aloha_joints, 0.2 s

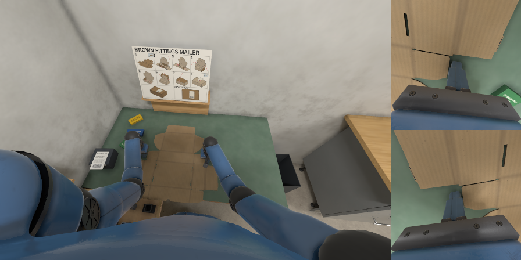R joints -26 20 60 0 -79 23, 496 -13 16, 0 0 -100, -6 100 0, 0. L joints 26 15 66 0 -81 -23, 474 407 14, 0 0 -100, -5 100 0, 0. Torso joints 800. Base. Head 8 55. Camera 103 10 915, 57 8 -82, 14 -99 0
[0.452, 0.261, 1.158, 0.000, -1.420, -0.399, 0.00, -0.454, 0.341, 1.044, 0.000, -1.386, 0.396, 0.00, 0.800, 0.000, 0.000, 0.000, 0.141, 0.960]

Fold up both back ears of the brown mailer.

[0.452, 0.265, 1.132, 0.000, -1.397, -0.399, 0.00, -0.454, 0.348, 1.011, 0.000, -1.358, 0.396, 0.00, 0.800, 0.000, 0.000, 0.000, 0.139, 0.960]
